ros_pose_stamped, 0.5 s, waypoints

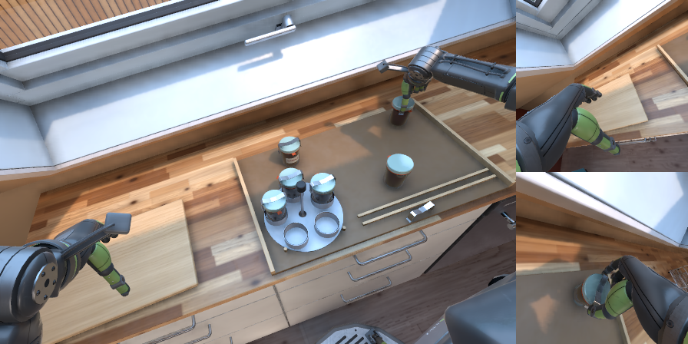R 567 -581 105, -2 -1 -100, 58 -82 0, 48, tips 15 4 125, 15 89 126, 7 45 63, -10 42 56, -22 42 51. L 463 336 306, 0 0 -100, -100 0 0, 96, tips 15 12 123, 21 -106 124, 4 -106 125, -13 -107 122, -28 -104 102. Base. Camera 149 156 720, 60 -23 -77, -53 -84 -16
right_pose: {position: {x: 0.5673, y: -0.5806, z: 0.1055}, orientation: {x: 0.953, y: 0.302, z: -0.009, w: 0.002}}
right_gripper: {position: 0.0476}
right_thumb: {thumb_x: 0.0150, thumb_y: 0.0044, thumb_z: 0.1246}
right_index: {index_x: 0.0149, index_y: 0.0889, index_z: 0.1258}
right_middle: {middle_x: 0.0066, middle_y: 0.0449, middle_z: 0.0629}
right_ring: {ring_x: -0.0100, ring_y: 0.0422, ring_z: 0.0562}
right_little: {little_x: -0.0217, little_y: 0.0418, little_z: 0.0512}
left_pose: {position: {x: 0.4634, y: 0.3357, z: 0.3062}, orientation: {x: 0.707, y: -0.707, z: -0.001, w: 0.001}}
left_gripper: {position: 0.0960}
left_thumb: {thumb_x: 0.0151, thumb_y: 0.0120, thumb_z: 0.1231}
left_index: {index_x: 0.0211, index_y: -0.1056, index_z: 0.1242}
left_middle: {middle_x: 0.0040, middle_y: -0.1062, middle_z: 0.1253}
left_ring: {ring_x: -0.0125, ring_y: -0.1069, ring_z: 0.1215}
left_little: {little_x: -0.0281, little_y: -0.1044, little_z: 0.1022}
base: {forward: 0.0000, left: 0.0000, turn_left: 0.000}

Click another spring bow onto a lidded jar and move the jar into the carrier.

right_pose: {position: {x: 0.5648, y: -0.5782, z: 0.0847}, orientation: {x: 0.953, y: 0.302, z: -0.009, w: 0.002}}
right_gripper: {position: 0.0322}
right_thumb: {thumb_x: 0.0165, thumb_y: 0.0370, thumb_z: 0.1208}
right_index: {index_x: 0.0174, index_y: 0.0572, index_z: 0.1220}
right_middle: {middle_x: 0.0066, middle_y: 0.0443, middle_z: 0.0628}
right_ring: {ring_x: -0.0106, ring_y: 0.0417, ring_z: 0.0567}
right_little: {little_x: -0.0209, little_y: 0.0410, little_z: 0.0517}
left_pose: {position: {x: 0.4620, y: 0.3382, z: 0.3062}, orientation: {x: 0.707, y: -0.707, z: -0.001, w: 0.001}}
left_thumb: {thumb_x: 0.0150, thumb_y: 0.0120, thumb_z: 0.1231}
base: {forward: -0.0001, left: -0.0002, turn_left: 0.000}
